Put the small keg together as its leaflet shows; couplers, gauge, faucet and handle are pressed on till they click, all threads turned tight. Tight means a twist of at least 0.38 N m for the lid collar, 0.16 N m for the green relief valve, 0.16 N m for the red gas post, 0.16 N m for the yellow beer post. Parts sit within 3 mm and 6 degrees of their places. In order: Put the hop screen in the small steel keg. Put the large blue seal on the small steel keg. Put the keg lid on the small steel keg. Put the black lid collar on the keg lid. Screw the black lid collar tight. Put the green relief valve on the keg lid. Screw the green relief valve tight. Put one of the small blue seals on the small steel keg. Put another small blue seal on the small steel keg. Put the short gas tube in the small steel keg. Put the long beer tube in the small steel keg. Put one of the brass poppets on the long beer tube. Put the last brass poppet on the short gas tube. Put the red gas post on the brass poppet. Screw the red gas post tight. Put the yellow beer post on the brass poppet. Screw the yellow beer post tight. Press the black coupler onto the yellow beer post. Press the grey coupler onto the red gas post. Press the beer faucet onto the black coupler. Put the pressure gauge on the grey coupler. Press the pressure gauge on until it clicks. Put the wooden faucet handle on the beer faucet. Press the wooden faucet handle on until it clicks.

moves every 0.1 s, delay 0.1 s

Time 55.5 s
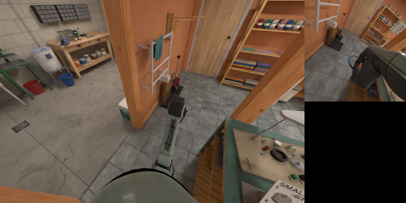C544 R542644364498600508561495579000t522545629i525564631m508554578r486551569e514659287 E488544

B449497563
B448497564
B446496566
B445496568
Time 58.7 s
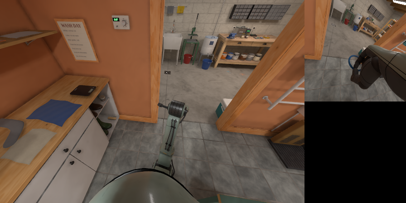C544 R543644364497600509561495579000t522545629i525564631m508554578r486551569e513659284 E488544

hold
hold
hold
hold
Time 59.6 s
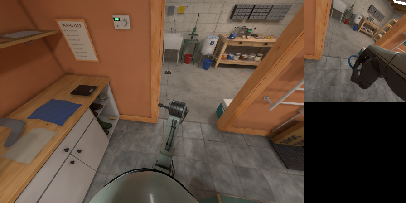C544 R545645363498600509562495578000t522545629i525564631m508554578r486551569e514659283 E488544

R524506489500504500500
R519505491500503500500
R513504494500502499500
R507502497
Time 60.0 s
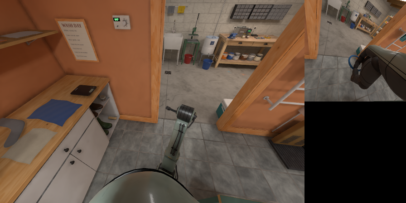C544 R555648358497600509566495575000t522545629i525564631m508554578r486551569e516660280 E488544

hold
hold
hold
B500500496
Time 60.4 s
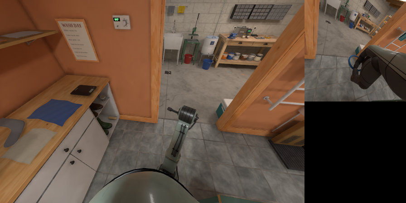C544 R557649357498600509567495574000t522545629i525564631m508554578r486551569e517660279 E488544

B500500485
B500500470
R502500499 B500500457
B500500451
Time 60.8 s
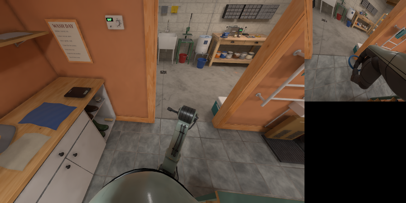C544 R557649357499600509567494574000t522545629i525564631m508554578r486551569e516660279 E488544

B500500453
B500500460
B499500471
B499500486
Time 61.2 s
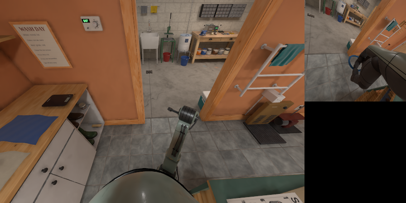C544 R557649357498600509567495574000t522545629i525564631m508554578r486551569e516660279 E488544

R499499500 B497500496
B493500498
R499500500 B488500494
B482500488
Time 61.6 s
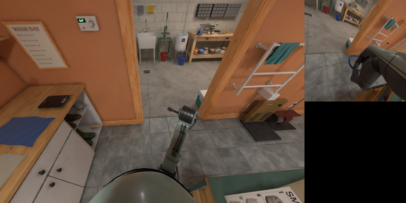C544 R557649357499600508567495574000t522545629i525564631m508554578r486551569e517660279 E488544

B476500483
B471501479
B467501476
B462501475
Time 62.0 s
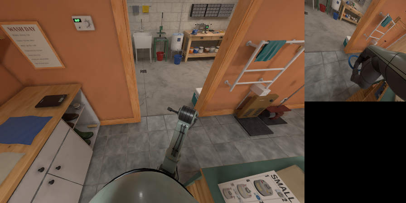C544 R557649357499600509567495574000t522545629i525564631m508554578r486551569e516660280 E488544

R500499499 B457502473
B453502471
B450502471
B447503470
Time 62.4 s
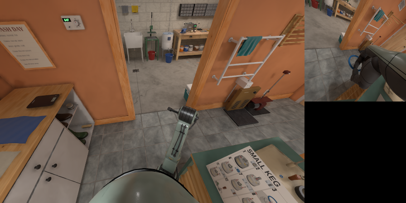C544 R557648357498600509567495574000t522545629i525564631m508554578r486551569e516660282 E488544

R500500500 B444503468
B441503469
B439503469
B437503469
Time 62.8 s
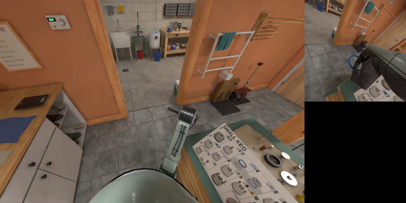C544 R557649357498600509567495574000t522545629i525564631m508554578r486551569e515660282 E488544

B436503469
B436503469
B436503469
B436503470
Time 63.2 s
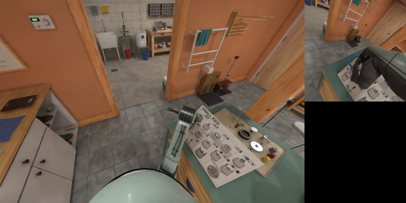C544 R557649357498600509567495574000t522545629i525564631m508554578r486551569e515660282 E488544

B438502470
B439502471
B441502470
B443502471
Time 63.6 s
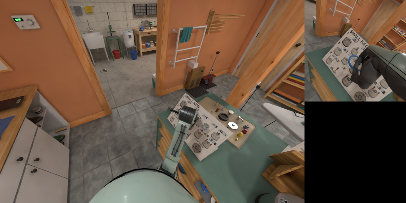C544 R557649357498600509567495574000t522545629i525564631m508554578r486551569e515660282 E488544

B446502473
B449502475
B452502477
B456502479
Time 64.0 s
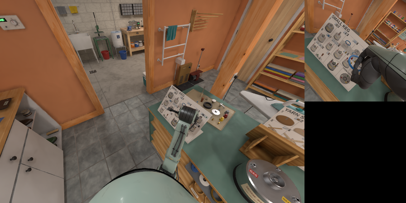C544 R557648357498600509567494574000t522545629i525564631m508554578r486551569e516660282 E488544

B461501482
R499500501 B466501485
B470501486
B475501488
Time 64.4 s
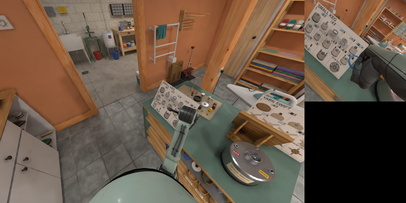C544 R557648357498600509567494574000t522545629i525564631m508554578r486551569e516660281 E488544

B480501493
B486501495
B492501497
B497501498
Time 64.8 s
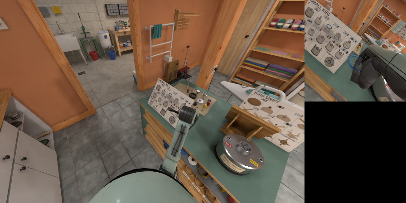C544 R557648357498600509567494574000t522545629i525564631m508554578r486551569e516660280 E488544

hold
hold
hold
hold
